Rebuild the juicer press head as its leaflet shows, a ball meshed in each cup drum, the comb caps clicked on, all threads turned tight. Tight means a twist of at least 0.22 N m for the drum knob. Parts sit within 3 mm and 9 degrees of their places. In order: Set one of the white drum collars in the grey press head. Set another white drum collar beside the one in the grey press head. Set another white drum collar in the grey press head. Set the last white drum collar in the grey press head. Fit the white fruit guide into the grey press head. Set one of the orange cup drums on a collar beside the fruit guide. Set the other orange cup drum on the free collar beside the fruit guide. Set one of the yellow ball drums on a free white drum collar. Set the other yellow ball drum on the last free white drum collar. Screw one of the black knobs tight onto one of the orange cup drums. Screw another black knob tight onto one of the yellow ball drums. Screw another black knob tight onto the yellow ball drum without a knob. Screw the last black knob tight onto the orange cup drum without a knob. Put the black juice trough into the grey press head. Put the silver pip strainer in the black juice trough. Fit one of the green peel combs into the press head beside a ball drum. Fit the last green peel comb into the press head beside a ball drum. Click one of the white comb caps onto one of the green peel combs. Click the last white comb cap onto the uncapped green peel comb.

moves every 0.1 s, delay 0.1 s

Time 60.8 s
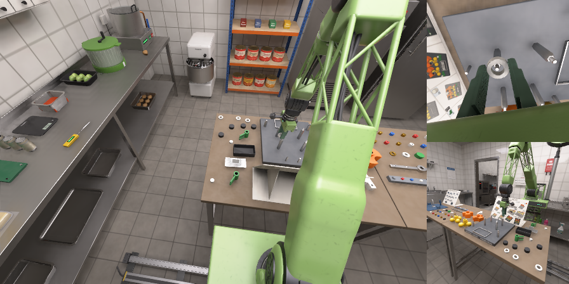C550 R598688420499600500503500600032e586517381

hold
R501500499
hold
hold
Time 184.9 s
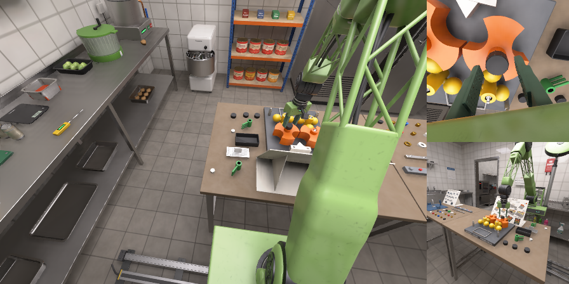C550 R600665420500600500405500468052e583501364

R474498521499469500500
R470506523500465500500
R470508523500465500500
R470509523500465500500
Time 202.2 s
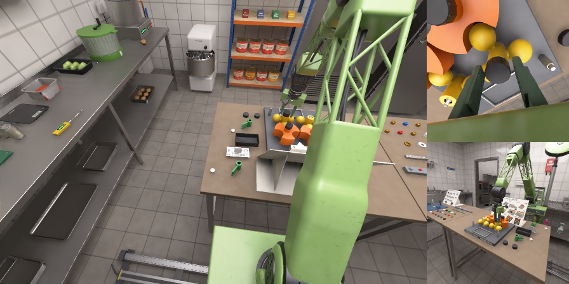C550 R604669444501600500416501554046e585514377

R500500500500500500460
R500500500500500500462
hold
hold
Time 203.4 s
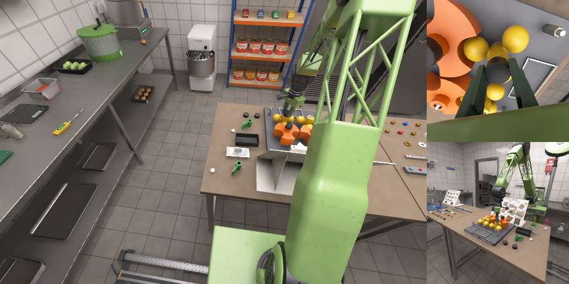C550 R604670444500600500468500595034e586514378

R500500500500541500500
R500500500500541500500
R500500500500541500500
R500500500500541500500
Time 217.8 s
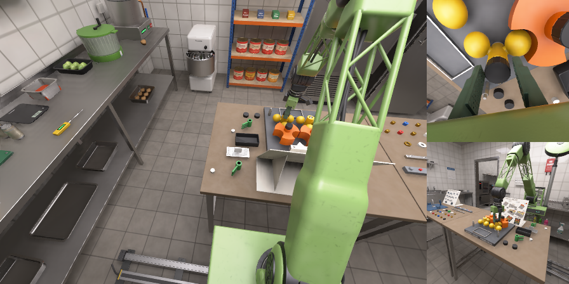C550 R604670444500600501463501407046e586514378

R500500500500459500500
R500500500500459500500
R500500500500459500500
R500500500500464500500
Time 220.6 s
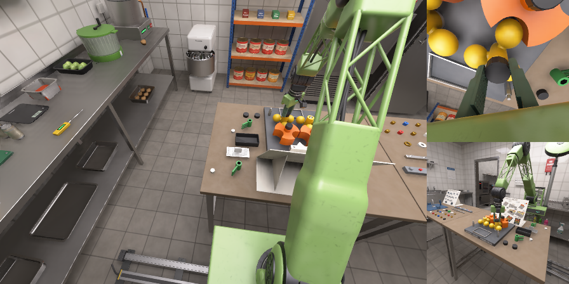C550 R604670444501600500414501449034e585514378

R500500500500512500500
R500500500500510500500
R500500500500509500500
hold
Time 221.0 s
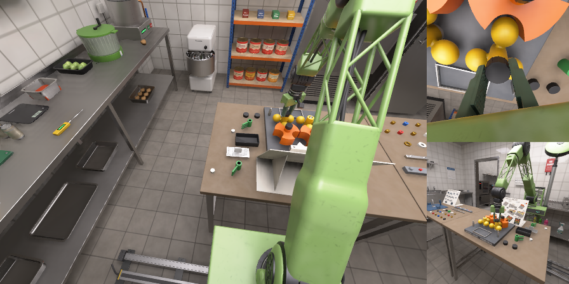C550 R604670444501600500407501462034e586514378

R500500500500503500500
hold
hold
R500500500500502500518
hold
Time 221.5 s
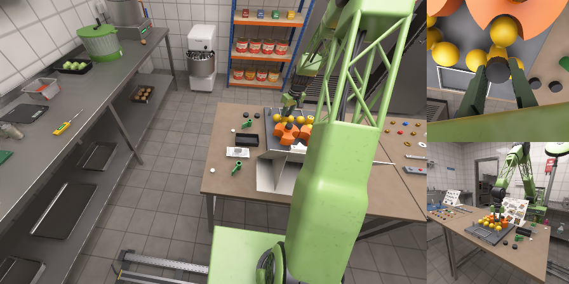C550 R604670444501600500406500466034e586514378

hold
hold
R500497500
R500490500
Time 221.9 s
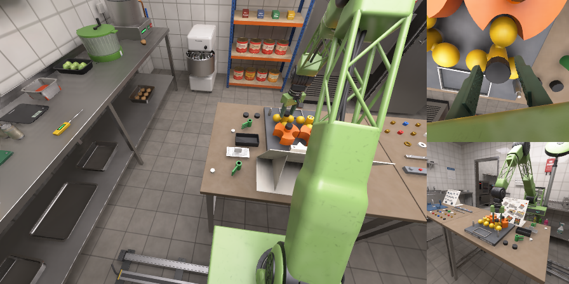C550 R604670444501600500405500467052e586514378

R499482501500498500500
R496476503500492500500
R491479507500484500500
R485491512500475500500
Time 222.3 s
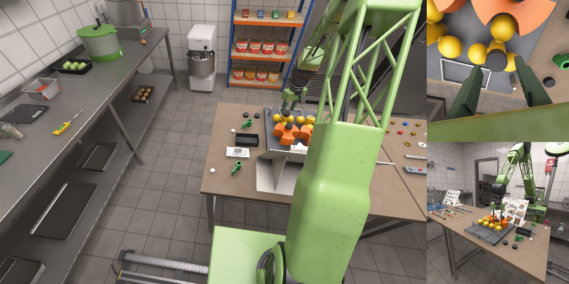C550 R603662445501600500408501460052e584511374

R481504516500468500500
R481511517500465500500
R480512517500465500500
R480514516500465501500
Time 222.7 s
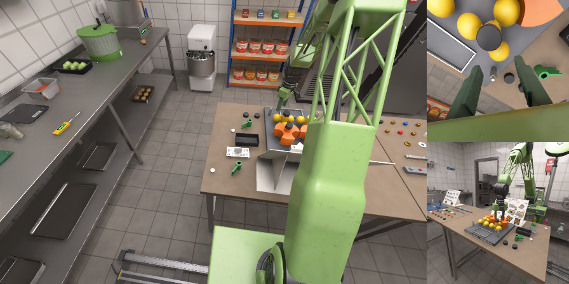C550 R595663452501600500437501423052e579512377

R480517517500465501500
R481516517500465500500
R481517516500465500500
R480517517500465500500
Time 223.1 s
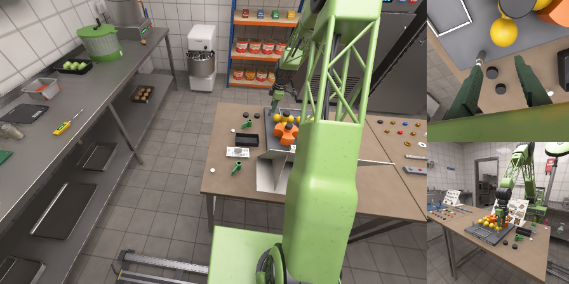C550 R587670459500600500484500401052e575518384

R480517517500465500500
R480518517500465500500
R481517516501466501500
R483516514500469501500
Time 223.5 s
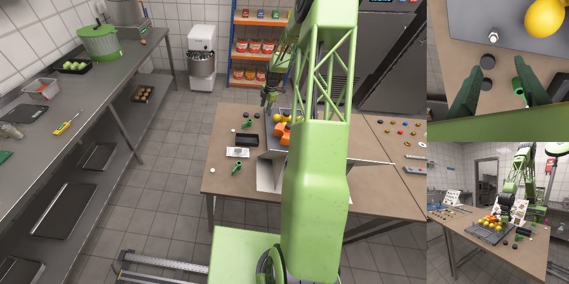C550 R579677465500600500529500404052e570525391

R486513512500474500500
R489511509500482500500
R494506505501489500500
R498502502501495500500
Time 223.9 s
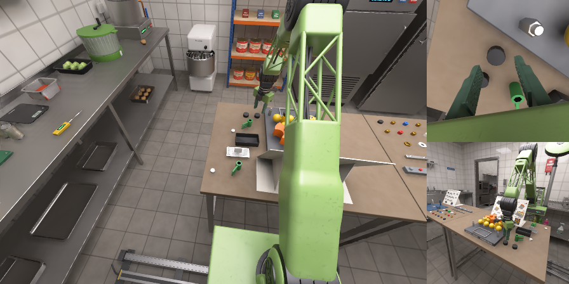C550 R573683471500600500564500423052e566531396

hold
hold
hold
R500508500
R500517500
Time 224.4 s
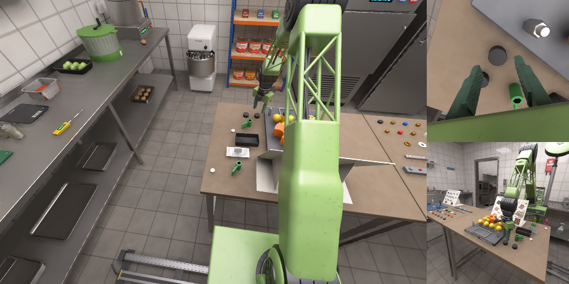C550 R572683471500600500566500425052e566532397

R500523500
R500523500
R500521500
R500517500
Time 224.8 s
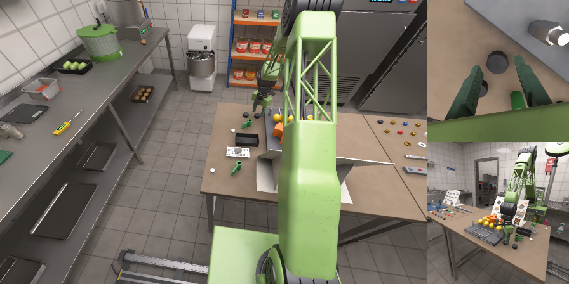C550 R572692471500600500566500425052e566537401

R500509500
hold
hold
R500500500499500500460
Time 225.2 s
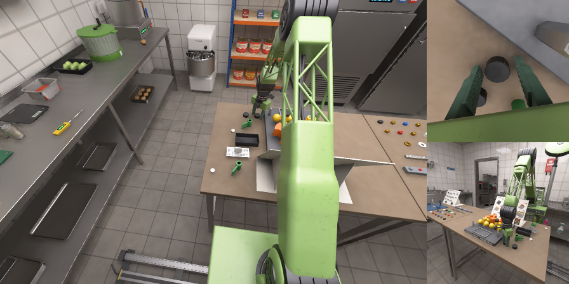C550 R572696471500600500566500425052e566540403

R500500500499500500460
R500500500500500500460
R500500500501500500461
hold
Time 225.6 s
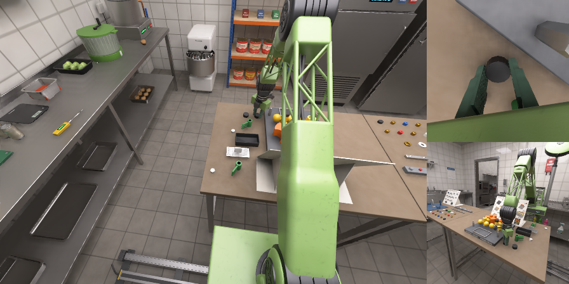C550 R572696471500600500566500425035e566540403

hold
R500499500
R500492500
R500483500
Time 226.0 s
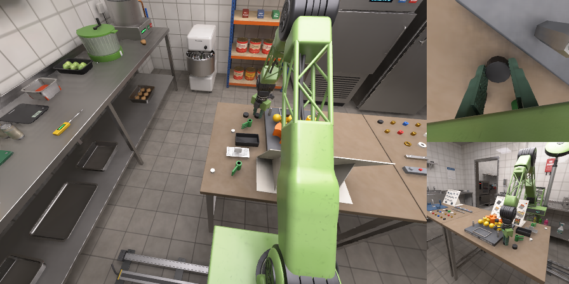C550 R572696471500600500566500425034e566540403

R501471499500499500500
R503462498499496500500
R510456495499486500500
R517456492500476500500
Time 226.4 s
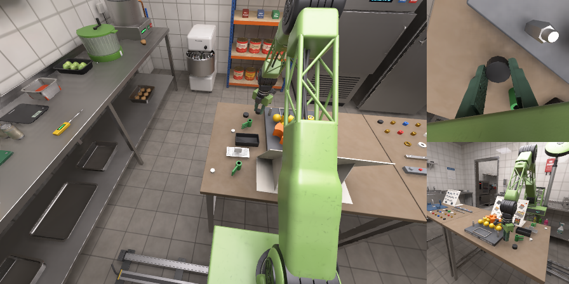C550 R573685471500600500568500427034e566533397

R523464490500470500500
R524473488500466500500
R525481488499465500500
R525484487499465500500
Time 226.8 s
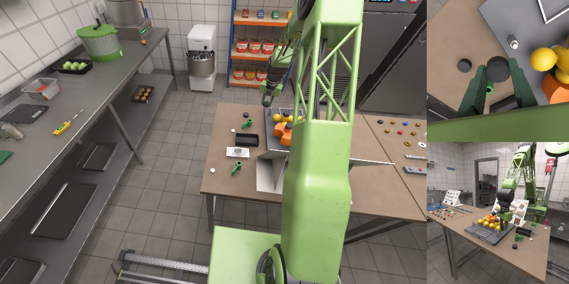C550 R582669467500600500592500461034e571522388

R525488488500465500500
R526490488500465500500
R526491488500465499500
R526493488500465499500
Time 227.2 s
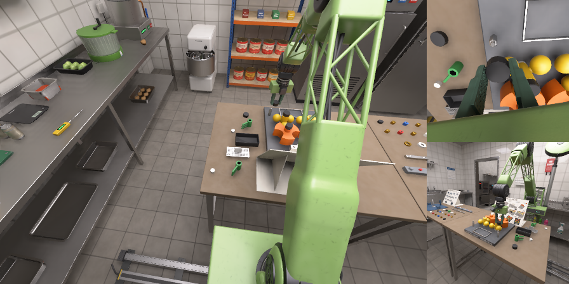C550 R592664461500600500599500512034e577517383

R525494488500465500500
R525495488500465500500
R525496488500464500500
R525497488500464500500
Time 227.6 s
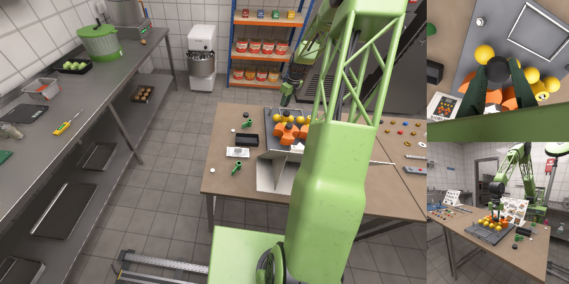C550 R603661456500600500580500560034e583514379

R526497488500465500500
R525498488500465499500
R525499488500465499500
R525500488499465500500
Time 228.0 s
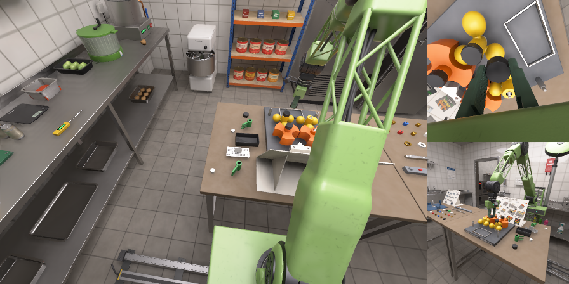C550 R614660451500600500539499592034e590512375

R526501488499465500500
R525502488500465500500
R525502488500465500500
R525502488500465500500
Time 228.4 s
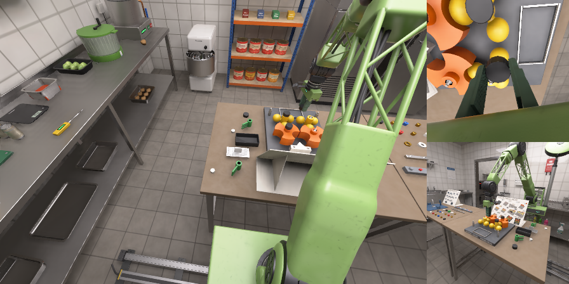C550 R625660446500600500488500599034e597512372

R523505489500468500500
R520506490500472500500
R515506493500479499500
R509505496500487500500
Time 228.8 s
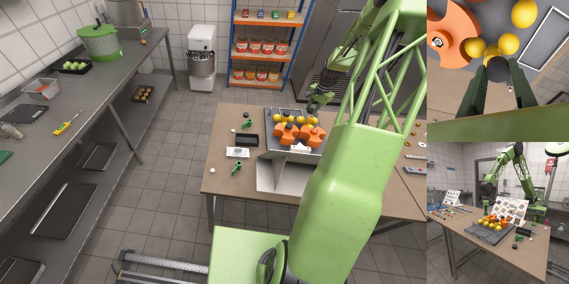C550 R635662441500600500444500583034e603513370

R504503498500494500500
hold
hold
hold
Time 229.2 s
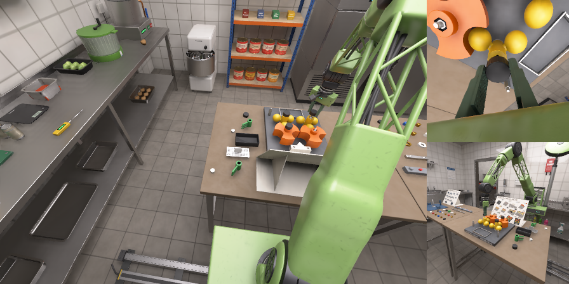C550 R637663440500600500434500575034e605514370

R500501500500497500500
R500502500500493500500
R500504499500490500500
R500505499500488500500
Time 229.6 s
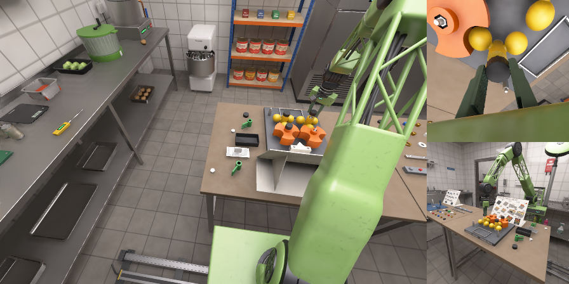C550 R637664440500600500429500571034e605514370

R501505500500490500500
R501506500500493500500
R500508500
R500509500
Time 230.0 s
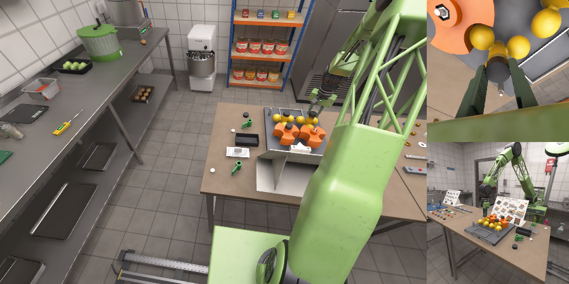C550 R638667439500600500421500561034e606515371

R500507500
hold
hold
R500501500500517500500
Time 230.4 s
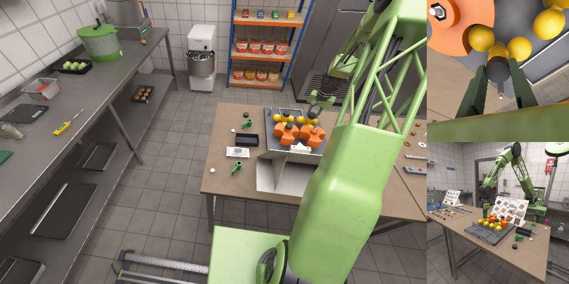C550 R638669440500600500421500561034e606516373

R500501500500534500500
R499501500500541500500
R499501500500542500500
R499501500500542501500
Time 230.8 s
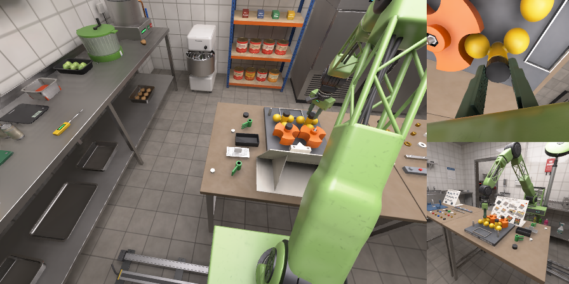C550 R638669440500600500457500590034e606516373

R500501500500542501500
R500501500500542500500
R499501500500542500500
R499501500500542501500
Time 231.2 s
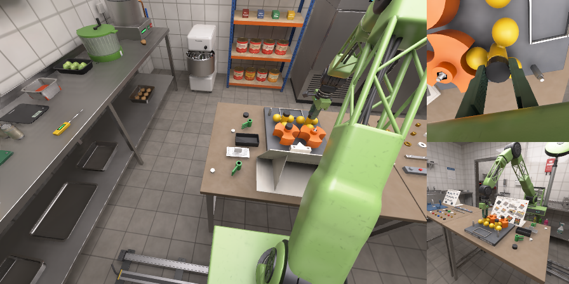C550 R638669440500600500517500599034e606516373

R499501500500542501500
R500501500500542500500
R499501500500542501500
R499501500500542501500
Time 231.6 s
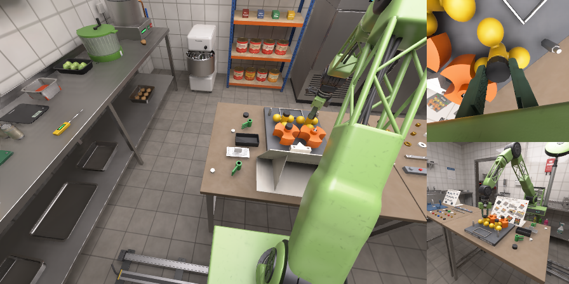C550 R638669440500600500566500575034e606516373

R499501500500542500500
R500501500500542500500
R499501500501542501500
R499501500501542500500
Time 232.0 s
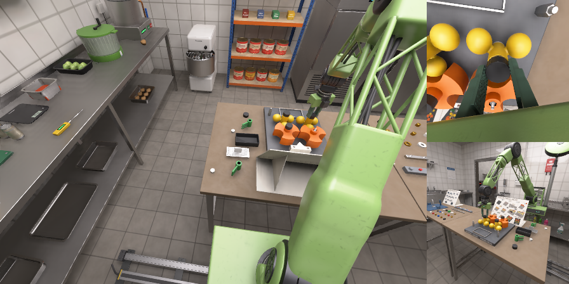C550 R638669440500600500599500516034e606517373

R499501500500542500500
R499501500500542500500
R500501500500541500500
R500501500500541500500
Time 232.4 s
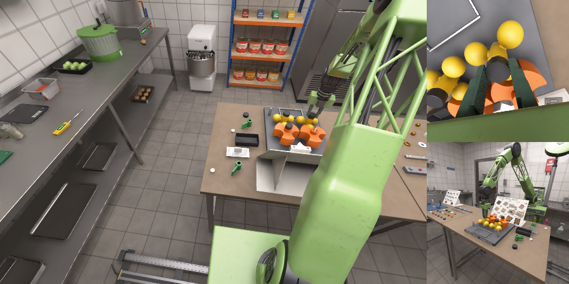C550 R638669440500600500589500455034e606517373

R499501500500542500500
R499501500501542500500
R499501500500542500500
R499501500500542500500
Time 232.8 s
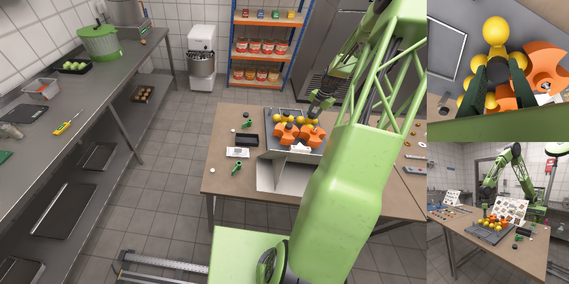C550 R638669440500600500547500412034e606517373

R499501500501542500500
R499501500500541500500
R499501500500541500500
R499501500501542500500
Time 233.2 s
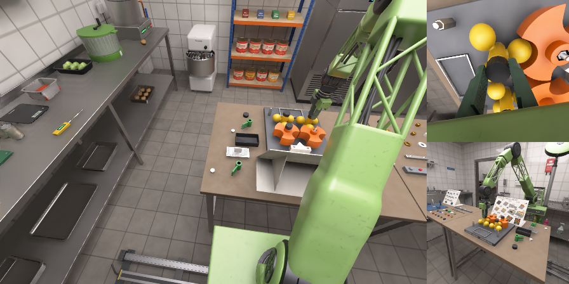C550 R638669440500600500487500401034e606517373

R499501500500542500500
R499501500500542500500
R499501500500542500500
R499501500500542500500
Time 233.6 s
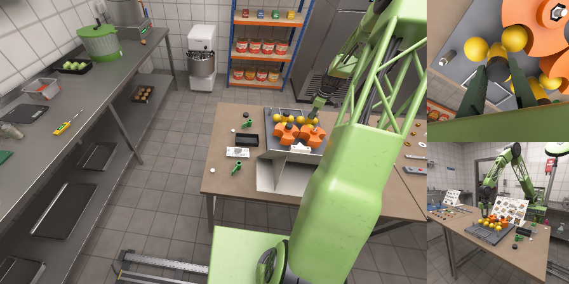C550 R638669440500600500432500427034e606517373

R499501500500541500500
R499501500500541500500
R499501500500542500500
R499501500500542500500
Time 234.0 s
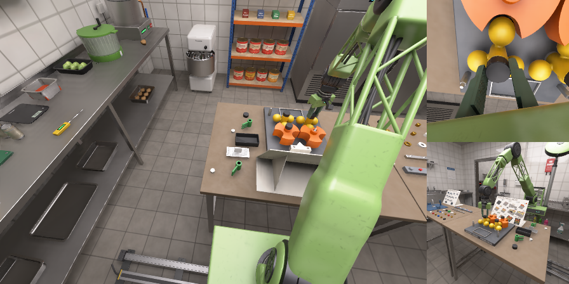C550 R638669439500600500402500480034e606517373

R499501500500537500500
R499501500500521500500
hold
R499501500500501500500
